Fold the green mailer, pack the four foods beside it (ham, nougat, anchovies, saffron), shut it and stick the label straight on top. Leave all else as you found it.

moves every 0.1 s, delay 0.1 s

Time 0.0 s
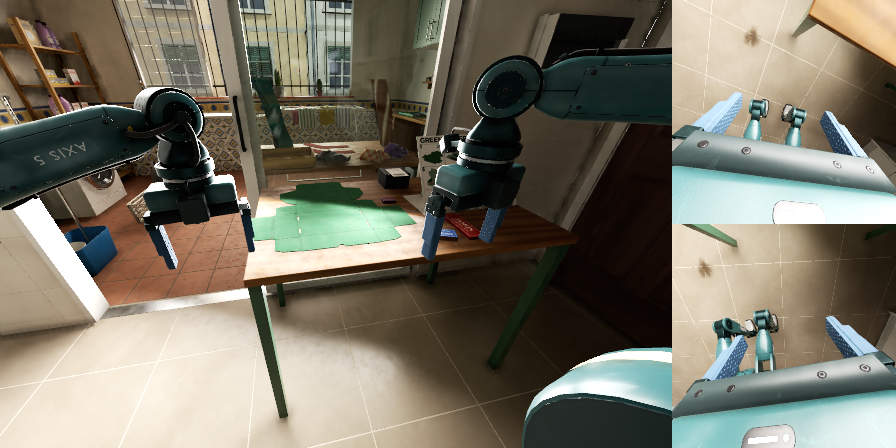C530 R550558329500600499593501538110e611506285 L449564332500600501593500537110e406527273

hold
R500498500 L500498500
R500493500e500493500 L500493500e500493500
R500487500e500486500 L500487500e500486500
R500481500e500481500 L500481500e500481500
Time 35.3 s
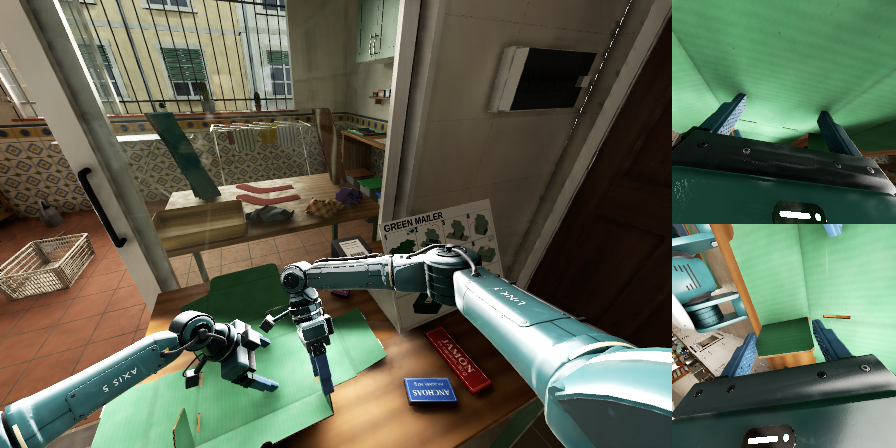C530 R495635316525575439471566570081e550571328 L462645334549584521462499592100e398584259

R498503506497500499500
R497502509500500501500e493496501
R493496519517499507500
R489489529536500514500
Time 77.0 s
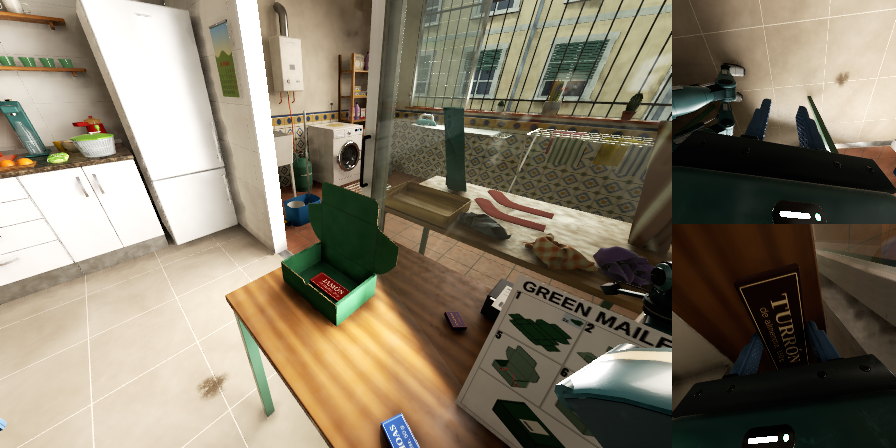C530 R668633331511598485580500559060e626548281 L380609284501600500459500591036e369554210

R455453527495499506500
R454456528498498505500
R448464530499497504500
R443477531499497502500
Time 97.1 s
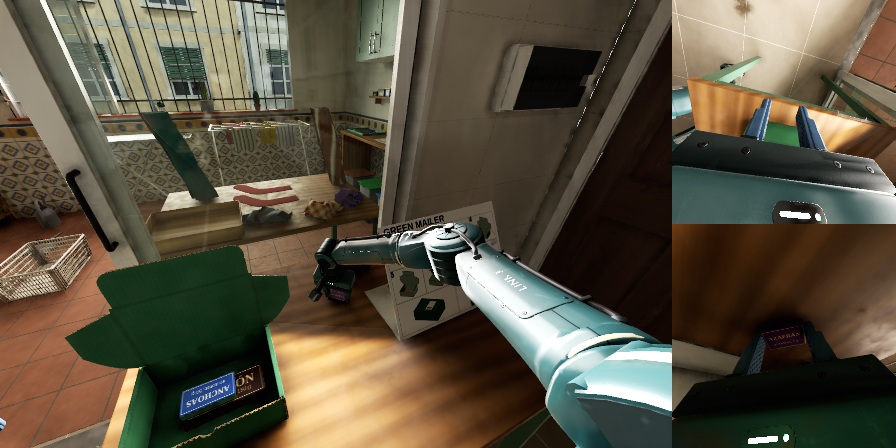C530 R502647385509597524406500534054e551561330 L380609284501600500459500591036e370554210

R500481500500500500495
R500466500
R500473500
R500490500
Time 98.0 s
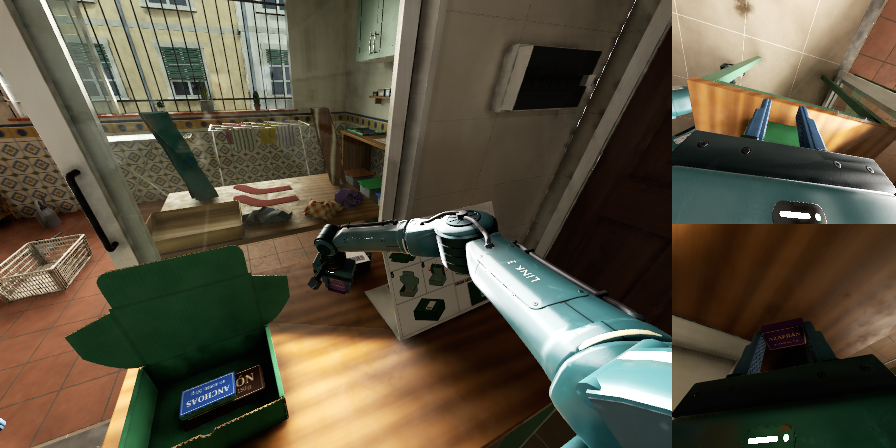C530 R502637385509597524406500534054e554556331 L380609284501600500459500591036e370554210

R500480451500510504500
R502476438500512506500e538479497
R501480437500512507500e531483496
R496483437499513506500e519488497
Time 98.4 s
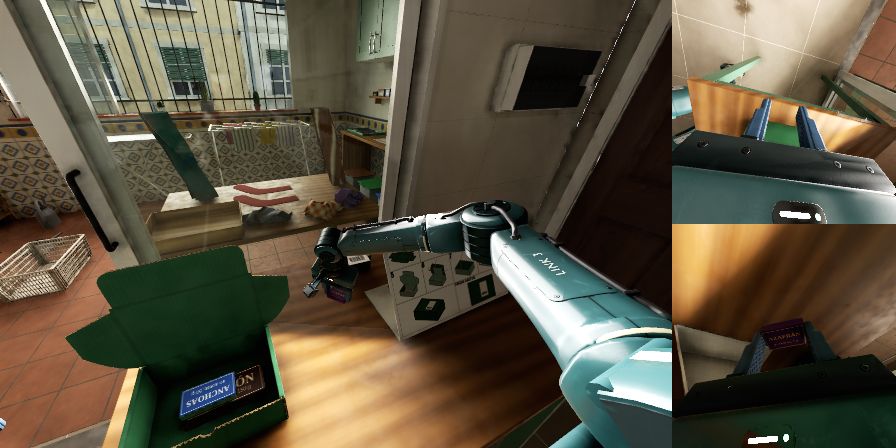C530 R502630369506597524411495545054e565550331 L380609284501600500459500591036e370554210

R487483438499514505500
R474482442499514503500
R462483449499514501500
R453485457499515499500
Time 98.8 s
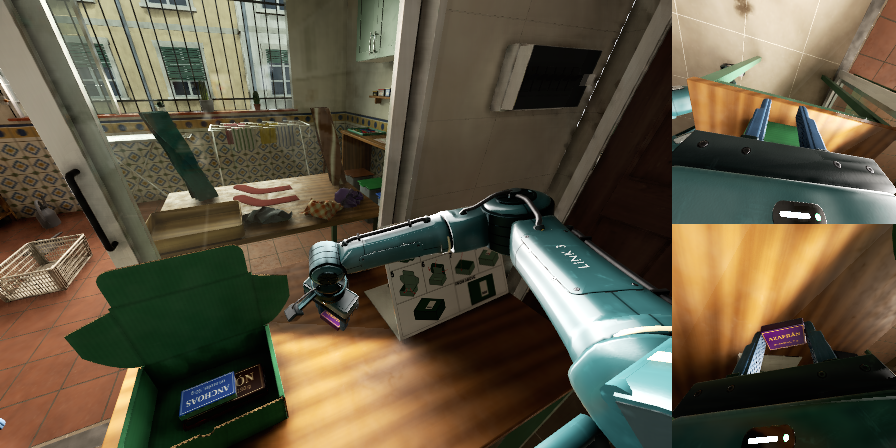C530 R497622343504597523422488561054e567546330 L380609284501600500459501591036e369554210

R448486462499515498500e435497501
R445486466499514497500e432497496
R443488468499514497500e430500489
R441504470498515497500e429509481
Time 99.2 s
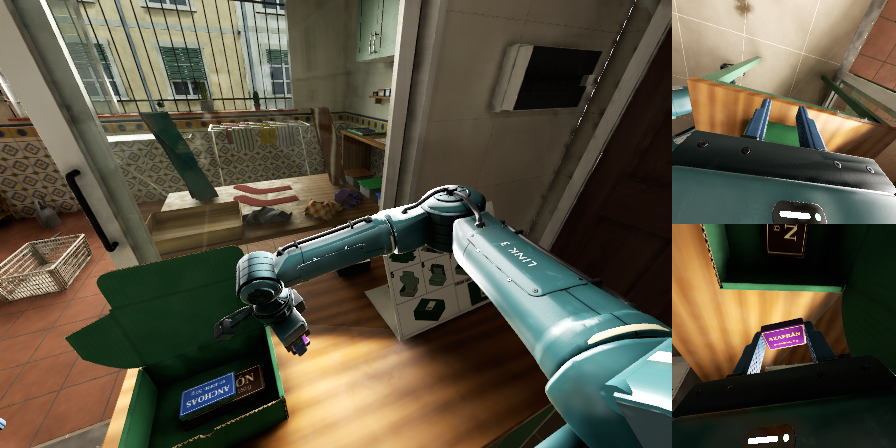C530 R476616326512597520436492577054e542546331 L380609284501600500459500591036e370554210

R444522476498516496500
R464545492498514497500
R487558508498510498500
R501549511499506499500
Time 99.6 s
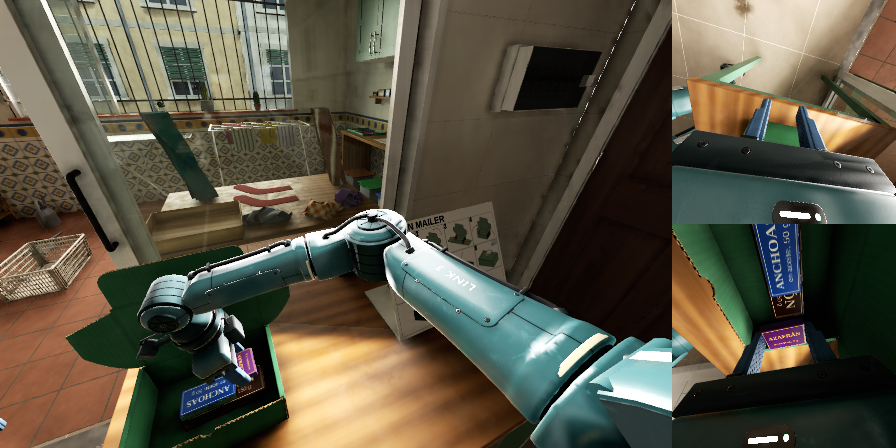C530 R455624317522597513455499589054e515554321 L380609284501600500459500591036e370554210

R503528506
R502512501
R501504501
hold
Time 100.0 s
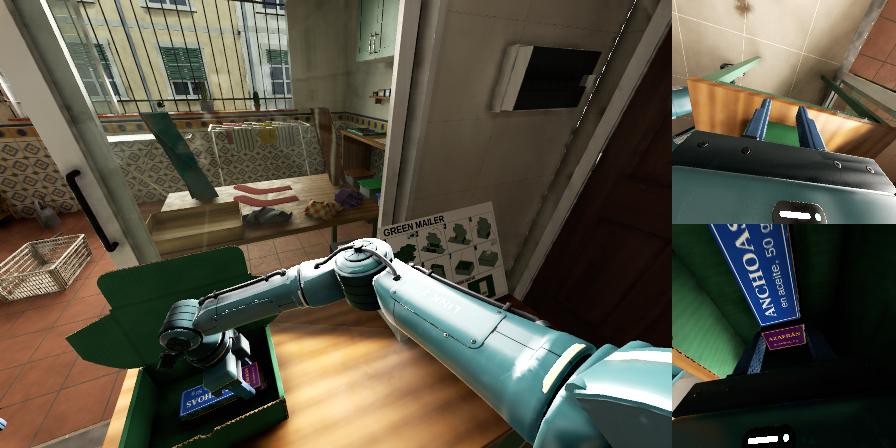C530 R455639319524597511460500592054e513562319 L380609284501600500459500591036e370554210

hold
R500500500500500500517
hold
hold
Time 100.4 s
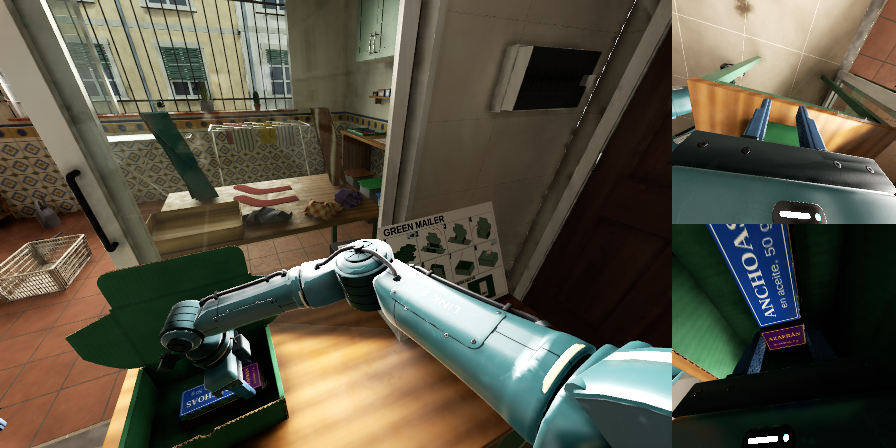C530 R455639319524597511460500592057e513562319 L380609284501600500459500591036e370554210

hold
R501496500 L502496502501500498500
R507475498e509482509 L512476511503500491500
R514453497e518469515 L522454522506499483500
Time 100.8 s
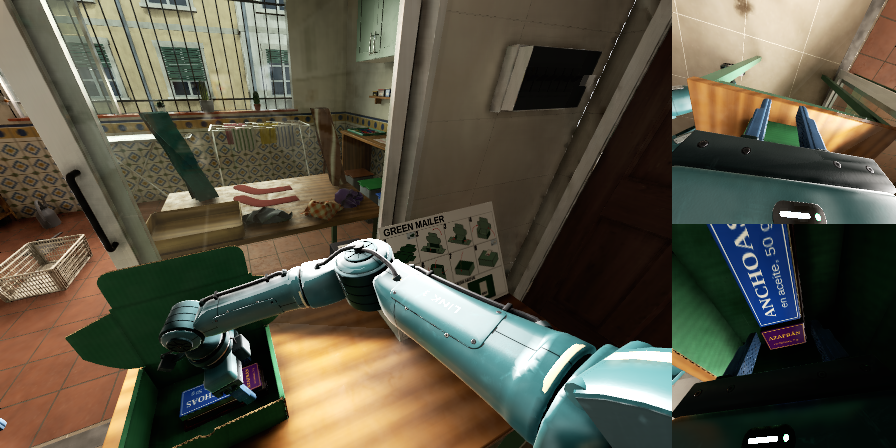C530 R455638319524597511460500591071e514562319 L380609284502600500459501591036e370554210

R523443499498500502500e529467519 L525444532508499479500
R529445503497500505465e541471520 L519450539507500481500
R532450511494500510500e556476521 L503471550504500488500
R532452518492500515500 L492494557502500495500
